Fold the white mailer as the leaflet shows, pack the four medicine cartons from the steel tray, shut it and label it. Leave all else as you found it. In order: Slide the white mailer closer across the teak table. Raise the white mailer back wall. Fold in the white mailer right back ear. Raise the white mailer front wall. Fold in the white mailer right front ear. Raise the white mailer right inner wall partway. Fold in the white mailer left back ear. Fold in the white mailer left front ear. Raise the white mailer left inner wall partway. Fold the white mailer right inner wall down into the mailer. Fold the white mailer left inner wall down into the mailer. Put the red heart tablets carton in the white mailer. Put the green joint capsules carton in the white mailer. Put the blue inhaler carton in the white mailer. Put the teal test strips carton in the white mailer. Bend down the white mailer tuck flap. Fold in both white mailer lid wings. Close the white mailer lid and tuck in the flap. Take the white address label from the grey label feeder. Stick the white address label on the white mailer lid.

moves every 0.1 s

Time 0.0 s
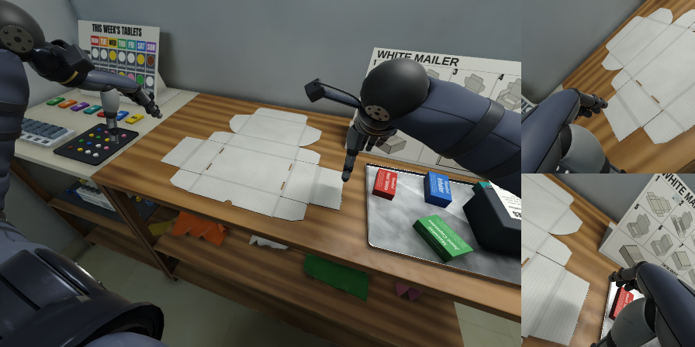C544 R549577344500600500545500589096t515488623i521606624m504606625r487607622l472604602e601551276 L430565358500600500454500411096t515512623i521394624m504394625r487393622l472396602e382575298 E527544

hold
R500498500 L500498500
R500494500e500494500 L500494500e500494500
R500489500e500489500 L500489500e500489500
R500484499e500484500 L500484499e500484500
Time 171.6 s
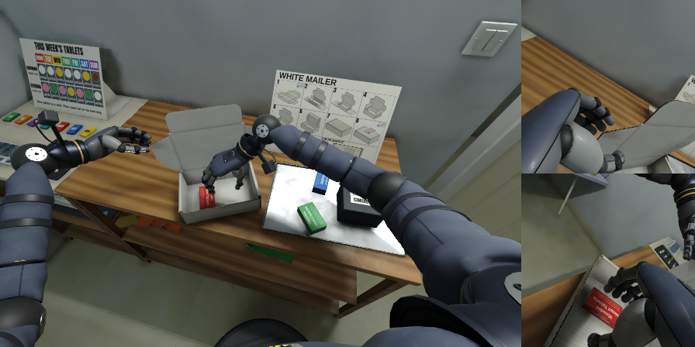C550 R475632347488599498404488474059t515510625i521584625m504584625r487585622l472587609e568596318 L418605366589542519525491404036t515479624i521428625m504428625r488427621l472425609e397609259 E486550

R549500489500497497500t500497500i500503500m500503500r500503500
R550500489500497497500l500502500
R551500489500497497500t500496500i500503500m500504500r500503500l501501500
R551501488500497497500l500502500
R551500489501497497500t500496500i500504500m500504500r500504500l500503499e541487482
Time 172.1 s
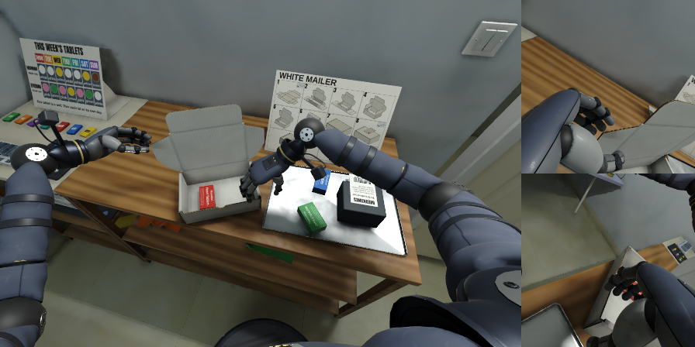C550 R504632341493600499405493469067t515506625i521588625m504589625r487588622l473589609e592594310 L418605366589542519525491404036t515479624i521428625m504428625r488427621l472425609e397609259 E486550

R551500489501497497500e540484481
R551501489500498497500t500496500i500504500m500504500r500504500l500505498
R550500489500498497500t500497500i500503500r500503500
R549502489500497497500
R545511490500497497500
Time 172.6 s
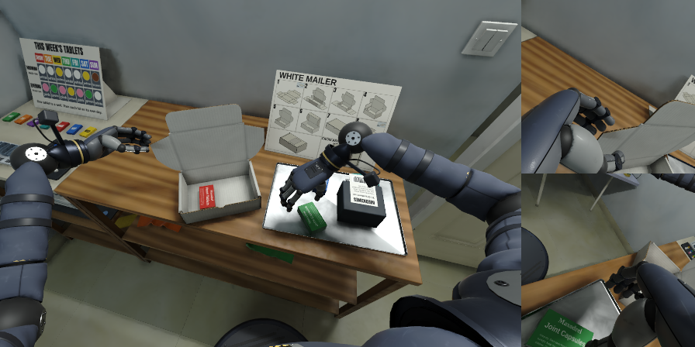C550 R532633335498600500406499465076t515501625i521592626m504593625r487593622l473592608e612584298 L418605366589542519525491404036t515479624i521428625m504428625r488427621l472425609e397609259 E486550

R537519492t500499500
R521515495500499499500
R507505499
hold
R499500500
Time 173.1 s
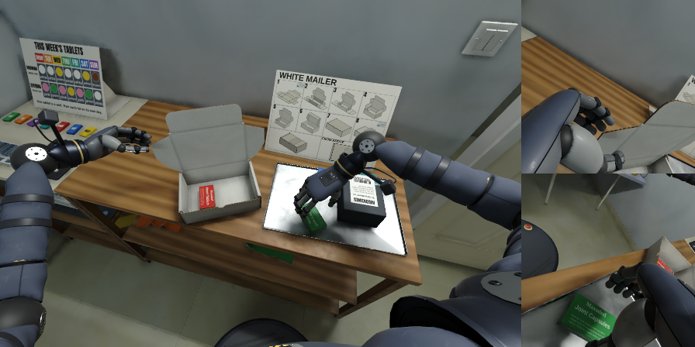C550 R540637334500600500407500463077t515500625i521593626m504593625r487593622l473592608e618581292 L418605366589542519525491404036t515479624i521428625m504428625r488427621l472425609e397609259 E486550

R499503500
R499515500
R498528500
R498530500
R499525500
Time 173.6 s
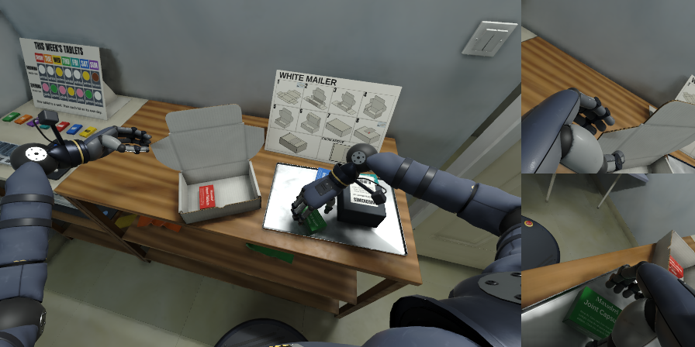C550 R539647334500600500407500463077t515500625i521593626m504593625r487593622l473592608e616586292 L418605366589542519525491404036t515479624i521428625m504428625r488427621l472425609e397609259 E486550

R500518499
R500512499
R500506500
hold
hold
Rt500503500i500496500m500495500r500496500l499495501
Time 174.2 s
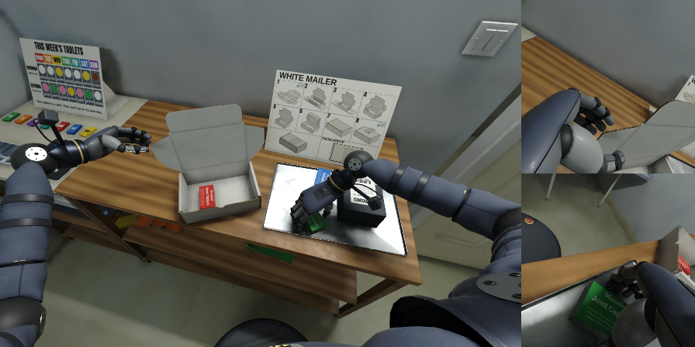C550 R539653334500600500407500463077t515500625i521593626m504593625r487593622l473592608e615588292 L418605366589542519525491404036t515479624i521428625m504428625r488427621l472425609e397609259 E486550

Rt500504500r500495500l499494501
Rt500504500i500496500m500495500l499495501
Rt500504500i500496500m500495500r500495500l499500499
Rt500504500i500496500m500495500r500495500l499502499
Rt500504500i500496500m500495500r500495500l499503498
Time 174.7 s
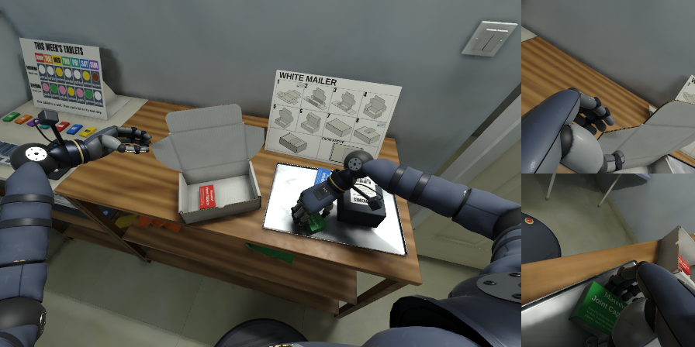C550 R539653334500600500407500463065t515506625i521586626m504585625r487586622l473583611e615588292 L418605366589542519525491404036t515479624i521428625m504428625r488427621l472425609e397609259 E486550

Rt500504500i500495500m500495500r500495500l499503498
Rt500504500i500495500m500495500r500495500l499504498
Rt500504500i500495500m500495500r500495500l499508498
Rt500504500i500495500m500495500r500495500
Rt500505500i500495500m500495500r500495500
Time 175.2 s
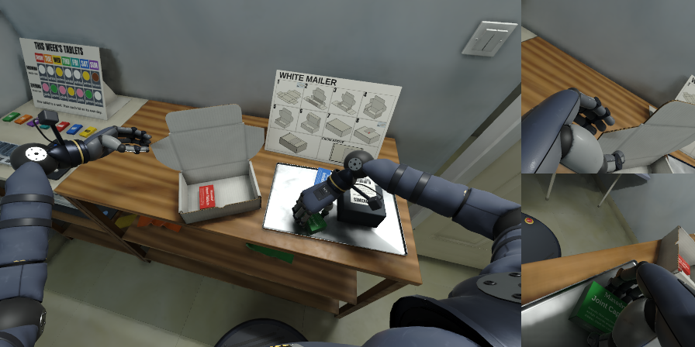C550 R539653334500600500407500463052t515511625i521579626m504577625r487578622l472588610e615588292 L418605366589542519525491404036t515479624i521428625m504428625r488427621l472425609e397609259 E486550

Ri500495500m500495500r500495500
Rt500499500i500495500m500501500r500495500
Rt500503500i500499500m499500500r500499500
Rt500510499i500497499m500499499r500499500
Rt500517498i500495499m500496499r500499500
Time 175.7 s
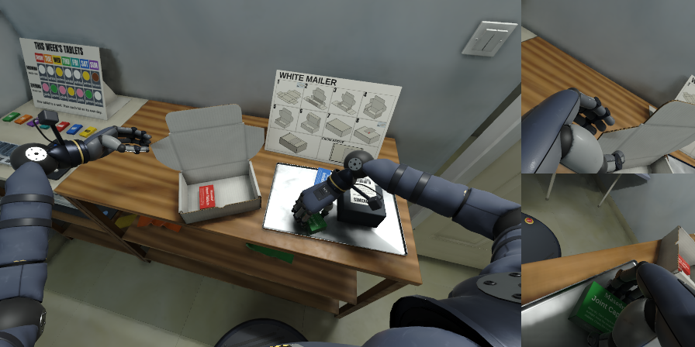C550 R539653334500600500407500463048t516512625i521576625m504576625r487575622l472590609e615588292 L418605366589542519525491404036t515479624i521428625m504428625r488427621l472425609e397609259 E486550

Rt500517498i500493499
R500497500i500492499m500495499r500497499
R500485500
R500470500500501500500i499491499
R497458501e506482505
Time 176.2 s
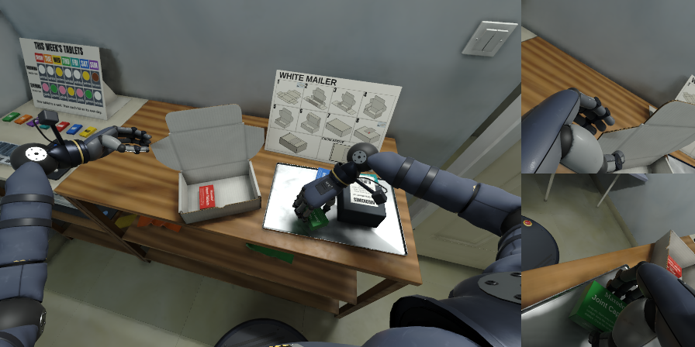C550 R539644334500600500407500464047t516513624i521575626m504575625r487575622l472590609e616585292 L418605366589542519525491404036t515479624i521428625m504428625r488427621l472425609e397609259 E486550

R492454502
R478462507500501500500
R464474513499502500500
R454487517499503500500
R450496518500503500500
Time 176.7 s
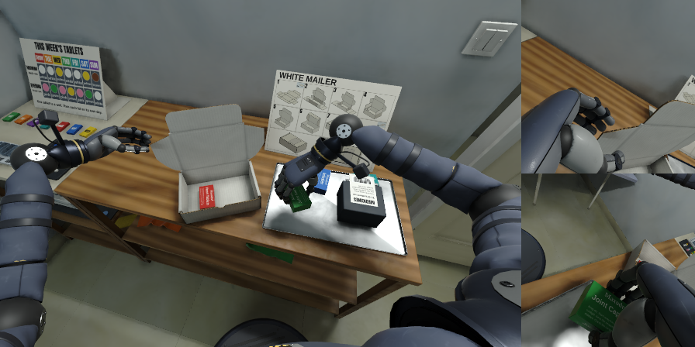C550 R524629339500600500406500467047t516513624i521575626m504575625r487575622l472590609e608586302 L418605366589542519525491404036t515479624i521428625m504428625r488427621l472425609e397609259 E486550

R449499518500503500500
R449499518501503500500
R449499518501504500500
R450500518501504500500
R451500518501503501500
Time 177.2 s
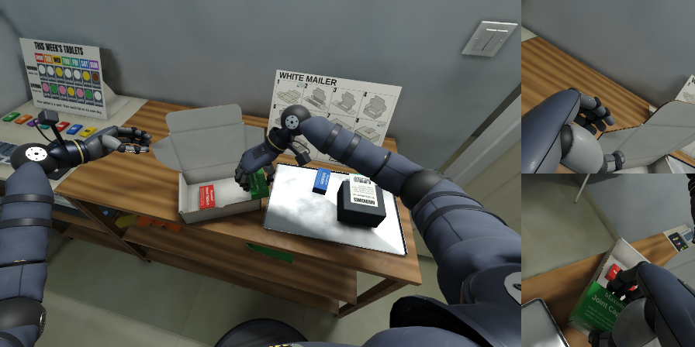C550 R493629350501600500404501473047t516513624i520575626m504575625r487575622l472590609e583592316 L418605366589542519525491404036t515479624i521428625m504428625r488427621l472425609e397609259 E486550

R452501517501503501500
R455508516500503500500t498515498r501498500
R460515514500502500500
R476511508
R493504502501501501500
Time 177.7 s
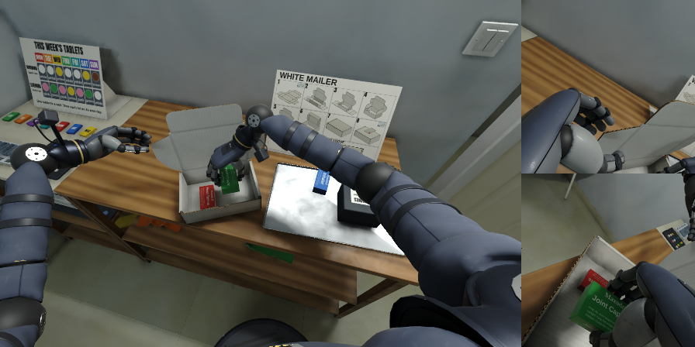C550 R474633356501600499403500477047t515514624i520575626m504575625r488575622l472590609e562593322 L418605366589542519525491404036t515479624i521428625m504428625r488427621l472425609e397609259 E486550

hold
hold
hold
hold
R500517500e500503498
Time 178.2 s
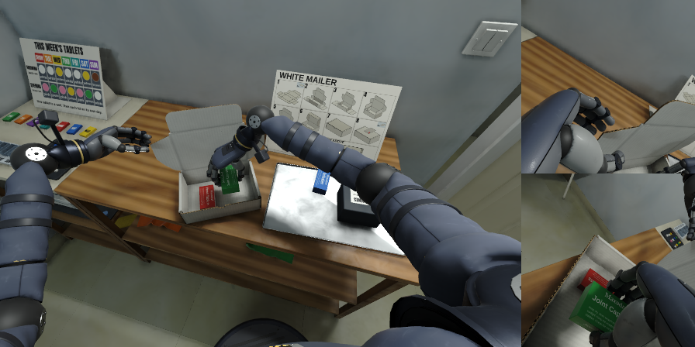C550 R474634356500600500403500477047t515514624i520575626m504575625r488575622l472590609e562593322 L418605366589542519525491404036t515479624i521428625m504428625r488427621l472425609e397609259 E486550

R500534500
R501538500t501515498i501492498
R500533500
R500526500501500500500
R500517499t500512499i500494500m500497500
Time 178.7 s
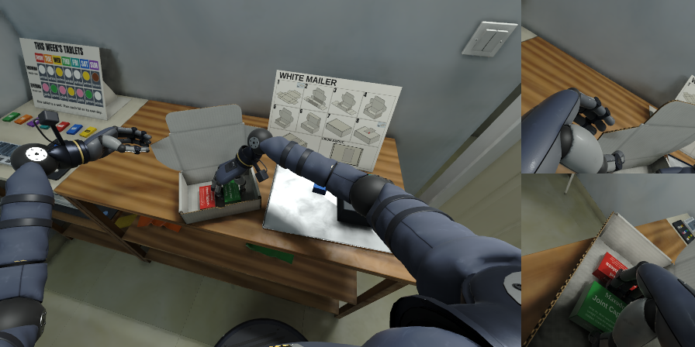C550 R474652356500600500403500477047t515513624i522575625m504575625r488575622l472590609e560599318 L418605366589542519525491404036t515479624i521428625m504428625r488427621l472425609e397609259 E486550

R500508500t500504500i500498500m500499500r500499500
Rt500499500i500501500m500501500r500501500l500501500
Rt500498500i500502500m500502500r500503500l500502499
Rt499497500i500503500m500504500r500504500l500504499
Rt499496500i500504500m500504500r500505500l500505498
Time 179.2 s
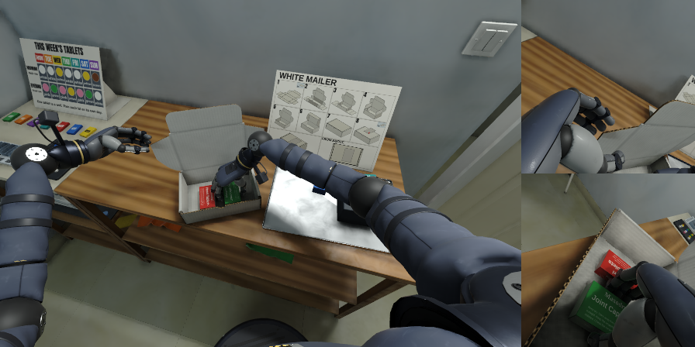C550 R474653357500600500403500477053t515510625i522578625m504579625r488578622l472592608e560600318 L418605366589542519525491404036t515479624i521428625m504428625r488427621l472425609e397609259 E486550

Ri499506500m500506500r500507500l500504499
Rt500500499m500504500l500499500
Rt500502500r500503500l500496501
Ri500501500l500496501
Rl499498500
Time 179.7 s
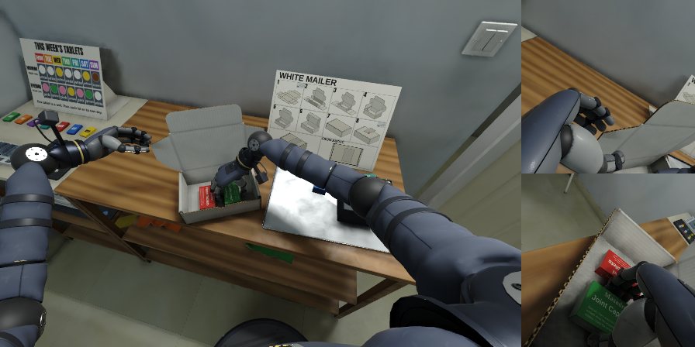C550 R474653357500600500403500477058t515510624i521583626m504583625r488584622l473587610e560600318 L418605366589542519525491404036t515479624i521428625m504428625r488427621l472425609e397609259 E486550

hold
hold
R500487500l499502499
R501473500t500498500i500502500m500502500r500502500l500504499
R504461500m500502500l501499500
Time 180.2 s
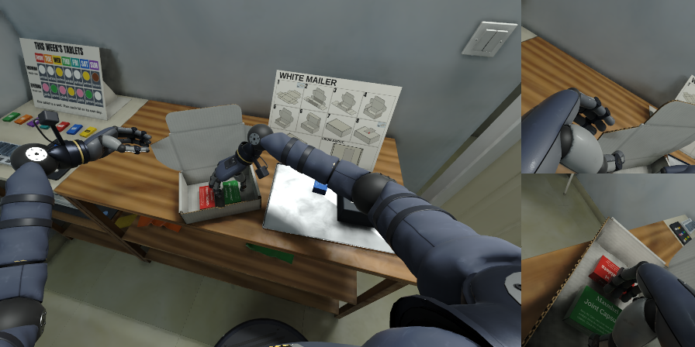C550 R475646357500600500403500477059t515510625i521584626m504584625r488585622l473585610e561598319 L418605366589542519525491404036t515479624i521428625m504428625r488427621l472425609e397609259 E486550

R509456501500502500500l500504499
R522464504500505500500l499502499
R536478506499508500500l499503499e534490499
R546490507499510500500l499502499
R550497509500510500500t500498500i500502500m500502500r500501500l500502499
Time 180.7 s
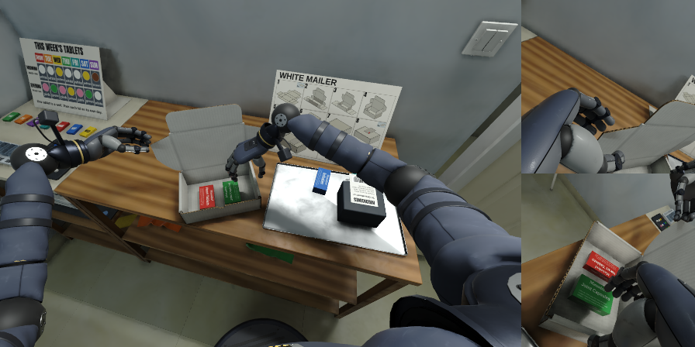C550 R492632359500600500400500490062t515508625i521585626m504585625r488586622l472588609e576592319 L418605366589542519525491404036t515479624i521428625m504428625r488427621l472425609e397609259 E486550

R552500509499511500500l500502500
R553500509499512500500l500501500
R554501508500511500500
R553501508500511500500t500497500i500502500m500503500r500503500l500502499
R553500509500512499500
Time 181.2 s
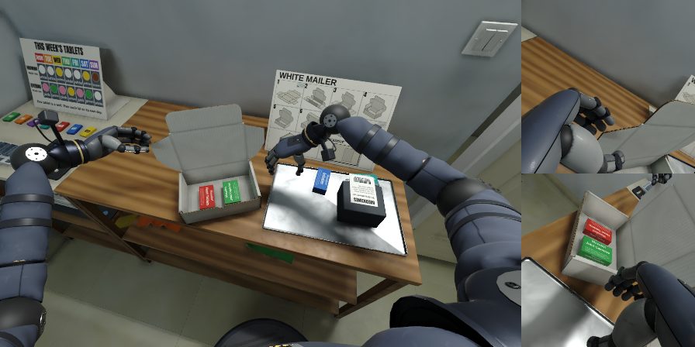C550 R518632364499600500400499510066t515506625i521587626m504587625r488587622l472590609e598589309 L418605366589542519525491404036t515479624i521428625m504428625r488427621l472425609e397609259 E486550

R554500510500512499500i500502500l500501500e532486481
R553500509500511500500l501499501e529485481
R550502508500510500500l500499500e525487481
R546511507500510500500l500501500
R539519507500508500500
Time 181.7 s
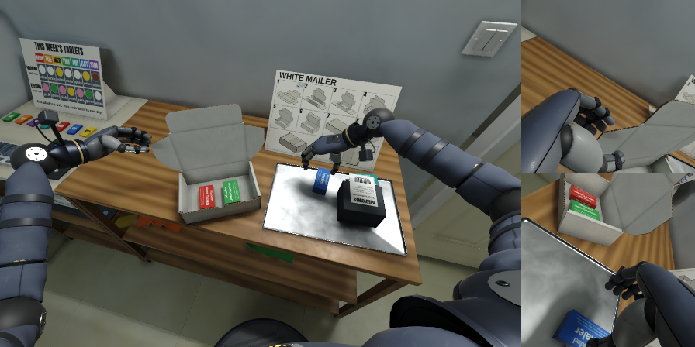C550 R549635369500600500405500532070t515504625i521589626m504589625r488590622l472591608e613583298 L418605366589542519525491404036t515479624i521428625m504428625r488427621l472425609e397609259 E486550

R522514504499505500500l500501500
R507505501
R500501500500500499500
hold
R499502500
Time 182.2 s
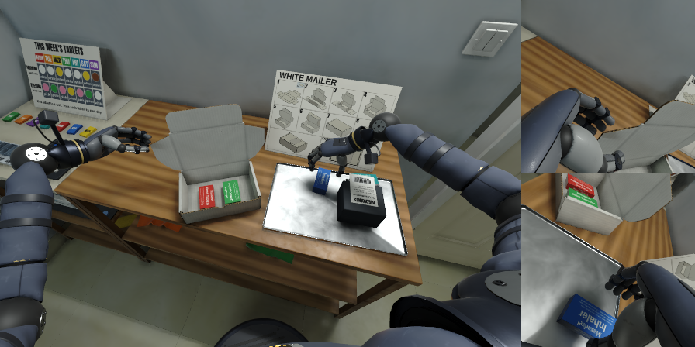C550 R552637370500600500406500535070t515504625i521589626m504589625r488590622l472592608e615583296 L418605366589542519525491404036t515479624i521428625m504428625r488427621l472425609e397609259 E486550

R499515500
R499528500500499500500
R498530500
R499525500
R500518500
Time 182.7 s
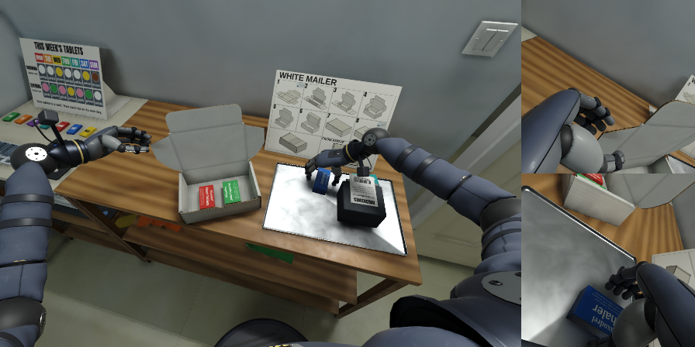C550 R552650370500600499406500534070t515504625i521589626m504589625r488590622l472591608e612588296 L418605366589542519525491404036t515479624i521428625m504428625r488427621l472425609e397609259 E486550

R500512500
R500507499
hold
hold
Rt500503500i500497500m500496500r500497500l500496501
Rt500504500i500496500m500495500r500496500l500495501
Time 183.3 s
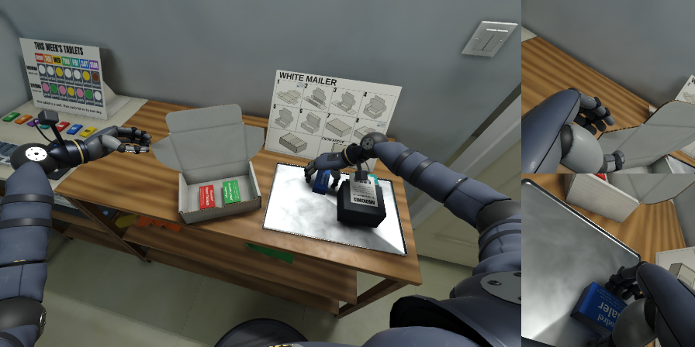C550 R552653370500600500406500534069t515504625i521589626m504589625r488589622l473590609e611589296 L418605366589542519525491404036t515479624i521428625m504428625r488427621l472425609e397609259 E486550

Ri500496500m500495500r500496500l500495500
Rt500504500i500496500m500495500r500496500l500496500
Rt500504500i500495500m500495500r500495500l500496500
Rt500504500m500495500r500495500l500495500
Rt500504500i500495500m500495500r500495500
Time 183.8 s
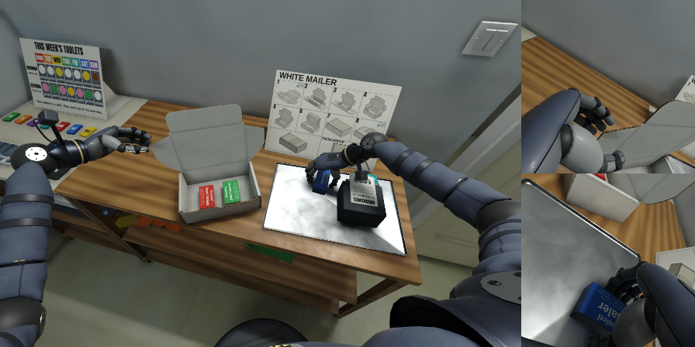C550 R552653370500600500406500534055t515511625i521582626m504580625r488582622l473582609e611589296 L418605366589542519525491404036t515479624i521428625m504428625r488427621l472425609e397609259 E486550

Rt500504500i500495500m500495500r500495500l500496500
Rt500504500i500495500m500495500r500495500l500495500
Rt500504500i500495500m500495500r500494500l500495500
Rt500504500i500495500m500495500r500494500l500496500
Rt500505500i500494500m500495500r500494500l500495500
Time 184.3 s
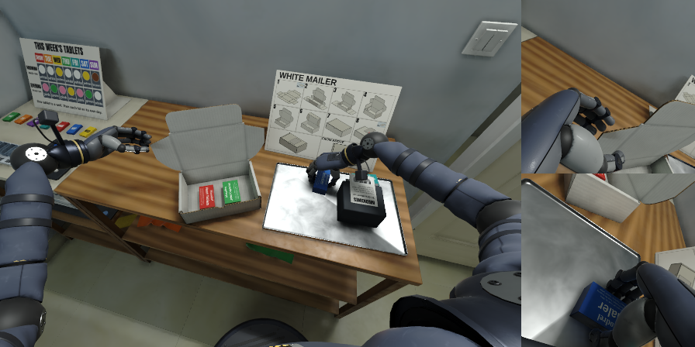C550 R552653370500600500406500534043t515515625i521574626m504574625r488574622l473575609e611589296 L418605366589542519525491404036t515479624i521428625m504428625r488427621l472425609e397609259 E486550

Rt500500499i500494500m500500499r500494500l500495500
Rt500504500i500499500m500499500r500498499l500495500
Rt500510499i500497499m500498499r500498499
Rt501517498i500495499m500496500r500498499
Rt501517497i500493498m500496499r500499500
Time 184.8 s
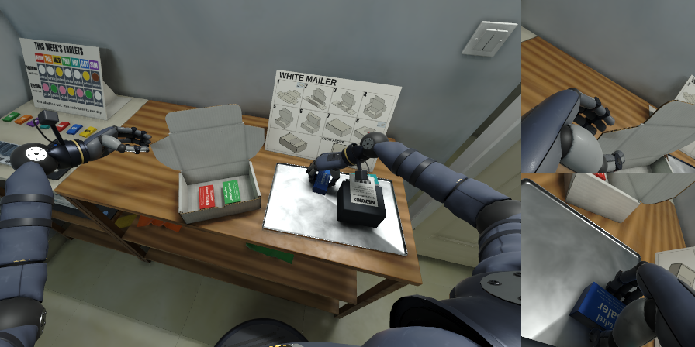C550 R552653370500600500406500534041t515516625i521572626m504572625r487571622l472570609e611589296 L418605366589542519525491404036t515479624i521428625m504428625r488427621l472425609e397609259 E486550

R500497500t500517497i500492498m500495499
R500485500i500491498r500498500
R500471500
R498459500
R494454499500499500500
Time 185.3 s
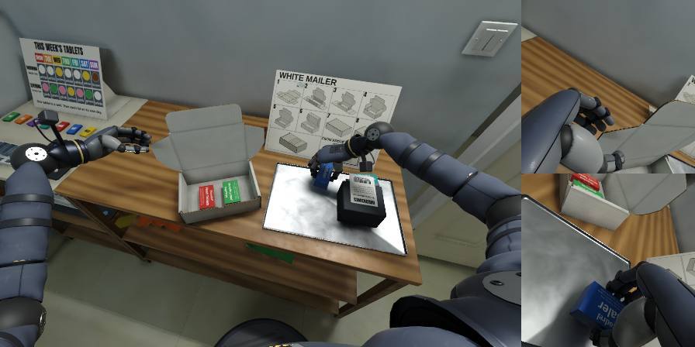C550 R551642370500600500406500534040t516517624i521572625m504572625r487571622l472570609e613585296 L418605366589542519525491404036t515479624i521428625m504428625r488427621l472425609e397609259 E486550

R481461496500497500500e500487509
R468472494500495500500
R458486493500493500500
R453496492499492500500
R449500491499491500500t498516497r501497499
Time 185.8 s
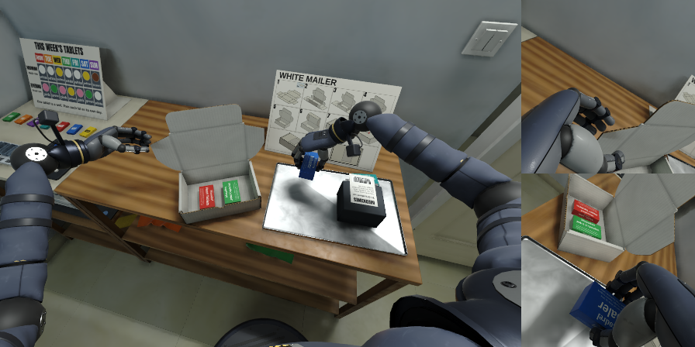C550 R534629367500600500403500524040t516517624i521572625m504572625r487571622l472570609e608584303 L418605366589542519525491404036t515479624i521428625m504428625r488427621l472425609e397609259 E486550

R448499490500491501500
R449500490500491501500
R449499491501491500500
R448500490501491500500
R449500490500491500500
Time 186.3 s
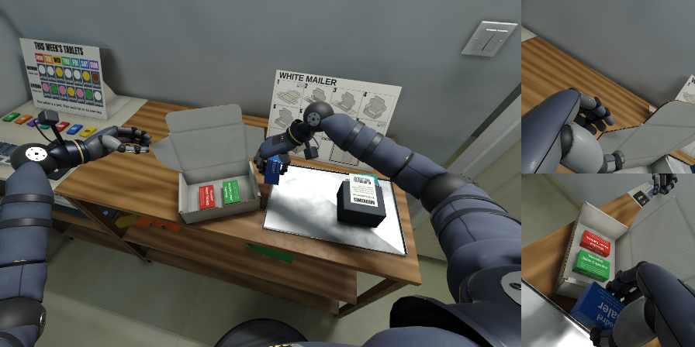C550 R505629361500600500400500506040t515517624i521572625m504571625r488571622l472570609e590591314 L418605366589542519525491404036t515479624i521428625m504428625r488427621l472425609e397609259 E486550

R449499491500491500500e462503517
R449499491500492500500e461501516
R449500490500492501500e459502513
R450500490500491501500e458501511
R451499491501491500500t498516497r500498500l501499500
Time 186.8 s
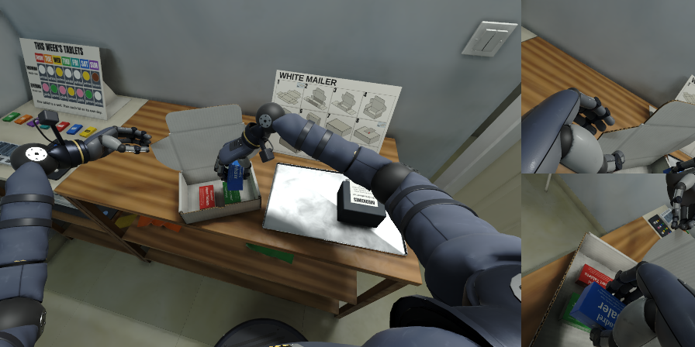C550 R477629356500600499401500490040t515517624i521572625m504571625r488571622l472570609e567592322 L418605366589542519525491404036t515479624i521428625m504428625r488427621l472425609e397609259 E486550

R452501491501492500500
R455508492500493501500
R462514493500494501500
R478510495501496500500
R493503498
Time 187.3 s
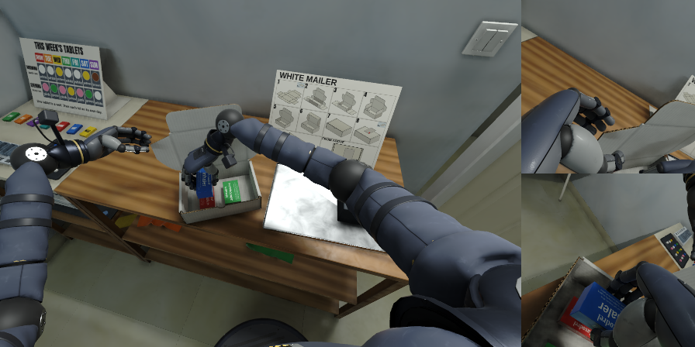C550 R456633352500600500403500477040t515517624i521572625m504571625r488571622l473570609e547592323 L418605366589542519525491404036t515479624i521428625m504428625r488427621l472425609e397609259 E486550

hold
hold
hold
hold
R500514500
